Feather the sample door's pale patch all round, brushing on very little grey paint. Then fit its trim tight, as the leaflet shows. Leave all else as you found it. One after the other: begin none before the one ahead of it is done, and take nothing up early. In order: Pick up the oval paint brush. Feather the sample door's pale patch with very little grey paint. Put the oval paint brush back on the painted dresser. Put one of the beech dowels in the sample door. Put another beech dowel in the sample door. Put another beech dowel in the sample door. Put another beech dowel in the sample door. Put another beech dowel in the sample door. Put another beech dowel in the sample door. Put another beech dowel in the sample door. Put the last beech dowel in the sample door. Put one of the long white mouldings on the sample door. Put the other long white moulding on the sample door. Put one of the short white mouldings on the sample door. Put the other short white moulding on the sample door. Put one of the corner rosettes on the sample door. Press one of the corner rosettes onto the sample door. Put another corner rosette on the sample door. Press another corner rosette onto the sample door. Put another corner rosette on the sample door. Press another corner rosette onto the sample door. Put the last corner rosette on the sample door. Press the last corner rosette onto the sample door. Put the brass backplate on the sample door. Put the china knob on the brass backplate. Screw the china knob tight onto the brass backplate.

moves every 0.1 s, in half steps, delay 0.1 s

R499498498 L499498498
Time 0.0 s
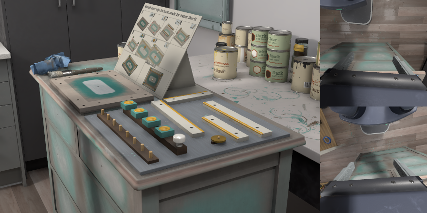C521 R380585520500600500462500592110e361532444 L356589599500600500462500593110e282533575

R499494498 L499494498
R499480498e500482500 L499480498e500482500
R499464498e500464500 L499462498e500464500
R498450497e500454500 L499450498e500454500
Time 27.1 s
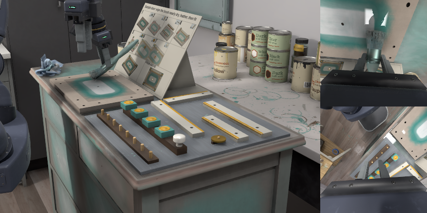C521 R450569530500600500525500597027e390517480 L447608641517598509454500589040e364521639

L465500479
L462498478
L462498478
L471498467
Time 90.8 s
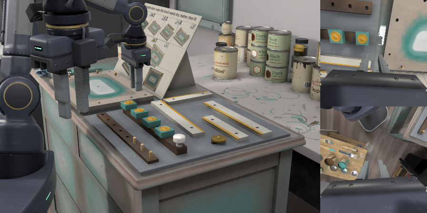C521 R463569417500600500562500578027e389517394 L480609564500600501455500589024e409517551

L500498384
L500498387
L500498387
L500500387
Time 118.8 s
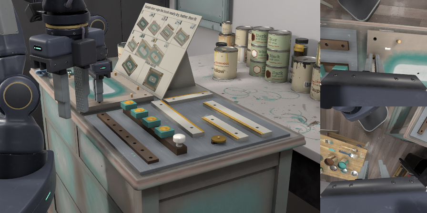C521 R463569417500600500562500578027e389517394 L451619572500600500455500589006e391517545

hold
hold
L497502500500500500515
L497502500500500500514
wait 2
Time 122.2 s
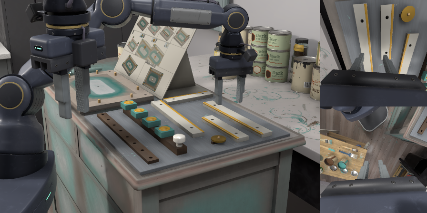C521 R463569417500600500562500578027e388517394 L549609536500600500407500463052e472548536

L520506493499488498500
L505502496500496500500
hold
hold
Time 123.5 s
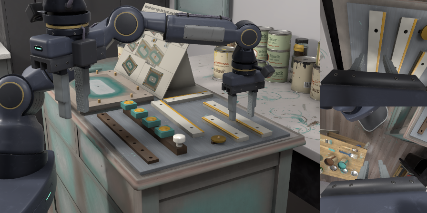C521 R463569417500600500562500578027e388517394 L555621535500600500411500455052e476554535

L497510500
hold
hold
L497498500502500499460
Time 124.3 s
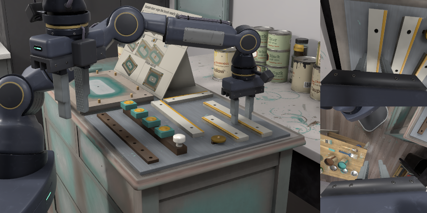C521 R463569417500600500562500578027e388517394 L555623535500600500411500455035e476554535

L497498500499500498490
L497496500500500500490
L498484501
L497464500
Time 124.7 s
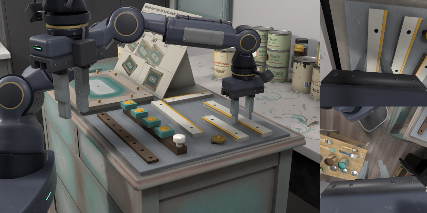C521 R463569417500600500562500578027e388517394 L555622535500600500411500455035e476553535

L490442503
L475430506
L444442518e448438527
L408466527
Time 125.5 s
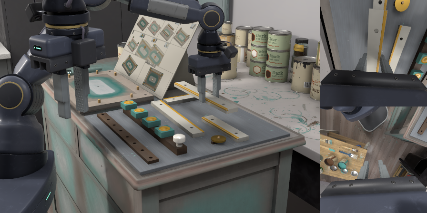C521 R463569417499600500562500578027e388517394 L527608543501600500411501455035e450529545

L390498532
L390498535
L397498542
L405498554
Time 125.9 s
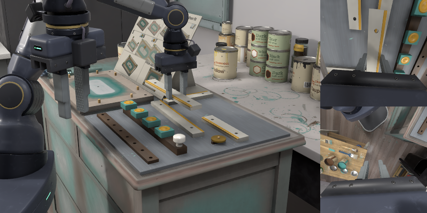C521 R463569417500600500562500578027e388517394 L504608551501600500411501455035e431521549

L422498576
L440498595
L455498602
L457498605
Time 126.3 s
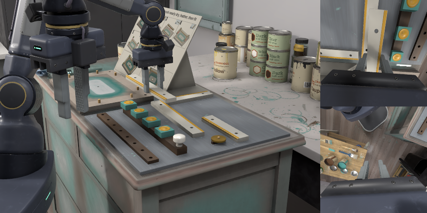C521 R463569417500600500562500578027e389517394 L491608569501600500411501455035e420519552

L457498605
L456498606501498502500
L457498605
L457498605
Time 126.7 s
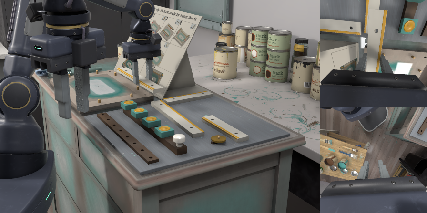C521 R463569417500600500562500578027e389517394 L482608591500600500411500454035e420520554

L456498606
L458498602
L464504587
L469512574
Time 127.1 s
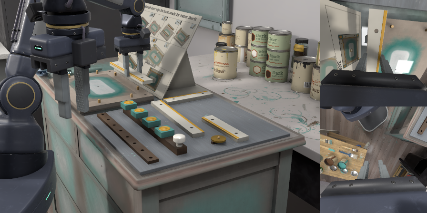C521 R463569417500600500562500578027e389517394 L474609613500600500411500454035e425523558

L480520541
L488524518
L495516504
hold
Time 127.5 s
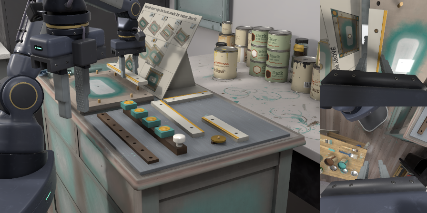C521 R463569417500600500562500578027e389517394 L471613619500600500411500454035e428525560

hold
hold
hold
L498496497
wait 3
L497506500
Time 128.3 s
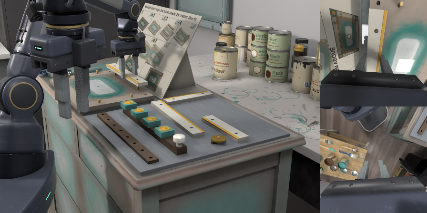C521 R463569417500600500562500578027e389517394 L471613618500600500411500454035e428525560

L497514500500502500500
L497514500
L497512500
L497512500
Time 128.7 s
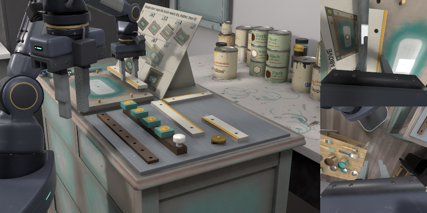C521 R463569417500600500562500578027e389517394 L471616619500600500411500455035e429525561

L496514498
L496514498
L497512500
L499508498
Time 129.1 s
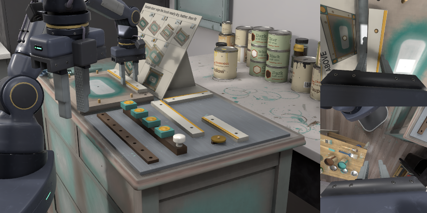C521 R463569417500600500562500578027e389517394 L471619619500600500411500455035e430526562

hold
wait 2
L499504498498500501515
L499504498498500501511
hold
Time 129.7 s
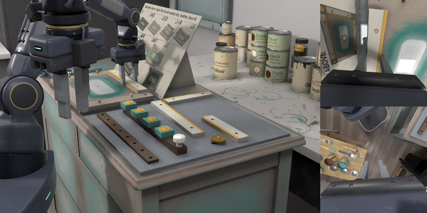C521 R463569417500600500562500578027e389517394 L471619619500600500411500455035e430526562

hold
hold
hold
L497490500
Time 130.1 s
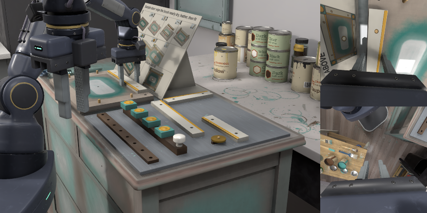C521 R463569417500600500562500578027e389517394 L471620618500600500411499455046e430526562

L498468497
L500448483
L506442454
L511454423500502500506
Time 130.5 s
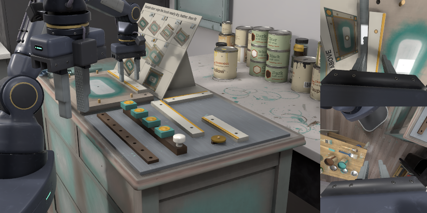C521 R463569417500600500562500578027e389517394 L472613616500600500411500455046e426523558

L515476401
L518492388500502500500
L518498386
L518498386499502498500
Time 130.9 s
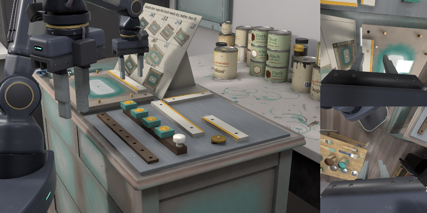C521 R463569417500600500562500578027e389517394 L476608595500600500410500456052e416519553

L520498387
L529498393500502500500
L544500394
L559500401500504500500
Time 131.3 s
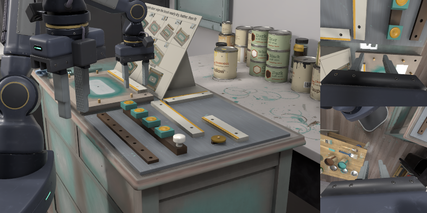C521 R463569417500600500562500578027e389517394 L482608572500600501410500457052e414518552

L570500405
L575498409
L573498413497502500500
L567500419e565516490
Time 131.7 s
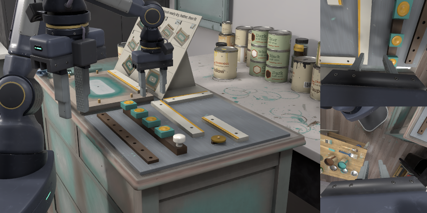C521 R463569417500600500562500578027e389517394 L497608553500600501409500459052e426520550

L562500425499502498500
L547502442
L533504457500502500500
L520506476
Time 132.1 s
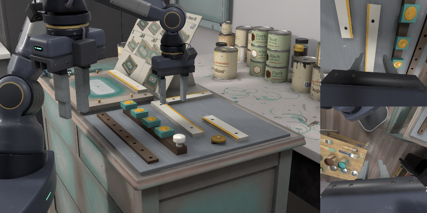C521 R463569417500600500562500578027e388517394 L509609538500600500408500460052e437523547

hold
L500500497
L497498500
hold
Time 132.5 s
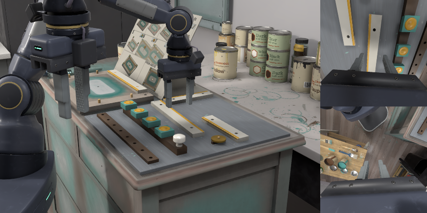C521 R463569417500600500562500578027e388517394 L511610536500600500408500460052e439523547

hold
hold
L497500502
hold
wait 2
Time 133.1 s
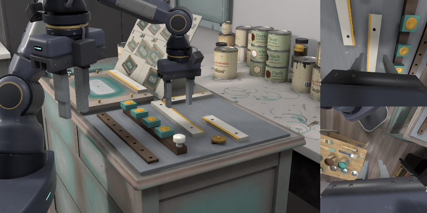C521 R463569417500600500562500578027e388517394 L511610537500600500408500460052e438523547

L501518502
L501536502
L501548502
L503548500500500497500
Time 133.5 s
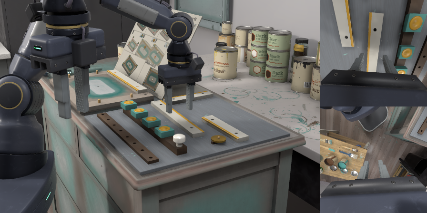C521 R463569417500600500562500578027e388517394 L511616537500600500408500460052e441524547

L500538500
L498524501
hold
L497502500
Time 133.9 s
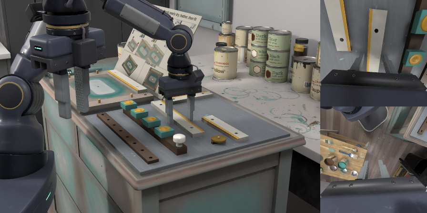C521 R463569417500600500562500578027e388517394 L512622537500600500408500460052e443526547

hold
L499498498500500500460
L498498501500500500460
L498498501500500500460
hold
L497498500500500500460
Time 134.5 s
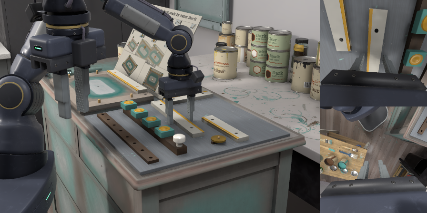C521 R463569417500600500562500578027e388517394 L512622537500600500408500460038e444526547

L497498500500500500490
L497490500500500500490
L499476498500500500490
L494454502
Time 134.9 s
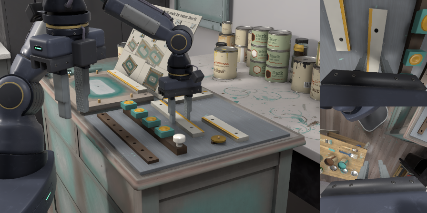C521 R463569417500600500562500578027e388517394 L512621537500600500408500460035e443525547

L487434507
L466436522
L438456540500498500500
L414480555
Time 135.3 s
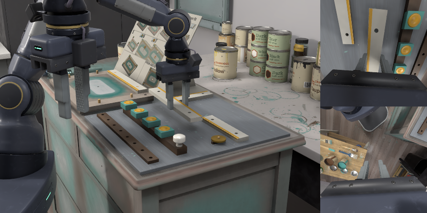C521 R463569417500600500562500578027e388517394 L507610540501600500408501460035e432521548

L404492562
L407498562500498500500
L405498564
L407498560501498502500
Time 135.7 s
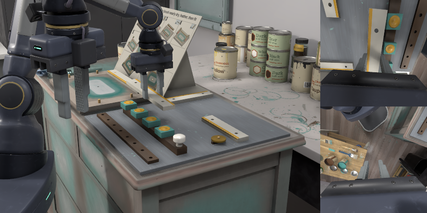C521 R463569417500600500562500578027e389517394 L488608553501600500409501459035e413518551

L406498561
L406498561501498502500
L406498561
L404498562498498501500
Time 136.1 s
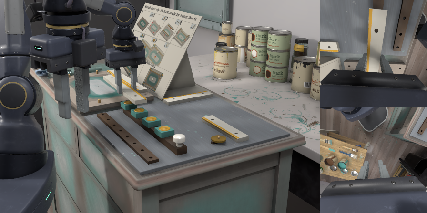C521 R463569417500600500562500578027e389517394 L468608566501600500409501458035e396517550

L405498564
L405498564501498502500
L407500560
L407500560501498502500
